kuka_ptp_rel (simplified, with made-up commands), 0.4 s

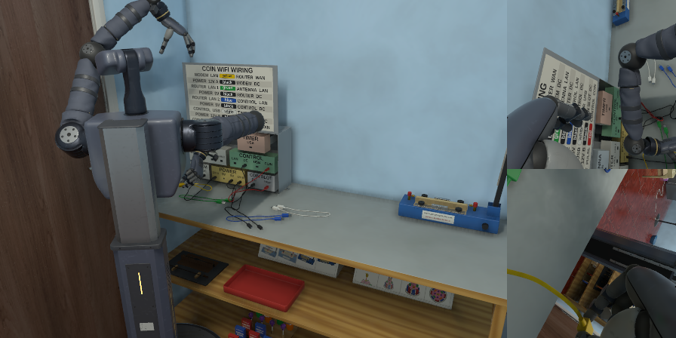R joints 85 33 -111 85 -45 76 -14, 434 -70 878, -13 79 -60, -85 -40 -35, 4, tips 15 33 124, 16 59 125, 7 45 62, -10 43 56, -22 42 51. L joints 143 -3 -85 42 -46 96 156, 423 -93 1450, 15 16 -97, -13 98 15, 96, tips 15 12 123, 21 -106 124, 4 -106 125, -13 -107 122, -28 -104 102. Torso joints 702. Base. Camera -1350 -373 1599, 94 -1 -35, -2 -100 -3

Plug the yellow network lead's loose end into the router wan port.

R: PTP_REL {A1 -1.09, A2 6.85, A3 3.51, A4 4.72, A5 3.10, A6 -10.94, A7 5.14}
R: GRIP(0.0)
L: PTP_REL {A1 -0.03, A2 0.11, A3 0.00, A4 0.10, A5 0.00, A6 -0.02, A7 -0.01}
